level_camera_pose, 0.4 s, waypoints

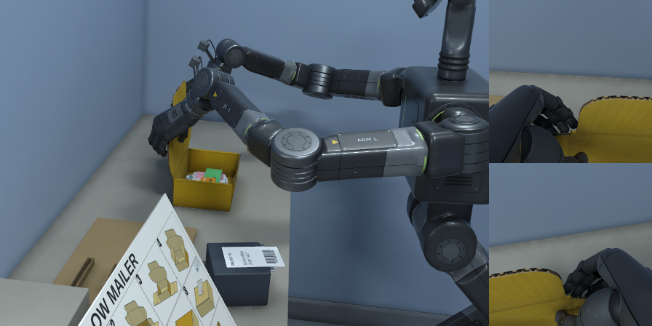R -126 511 1598, -11 80 -59, -83 25 50, 21, tips 15 30 124, 21 66 125, 4 67 125, -13 66 121, -28 69 109. L -139 509 1401, 2 81 58, 94 -21 26, 31, tips 15 -24 124, 21 -69 125, 4 -70 125, -13 -71 122, -28 -74 109. Base. Camera 1502, 3 37 93, 100 -8 0
R468628649489580441417525550021t500500500i500500500m500500500r500500500l500500500 L465627600502581558594479526031t500500500i500500500m500500500r500500500l500500500 B500500500

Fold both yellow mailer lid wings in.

R469628650475579444442534574017t500504499i500499500r500496500l500501500 L466628599487580559575468559023t500495500i500503500m500503500r500505500l500503500
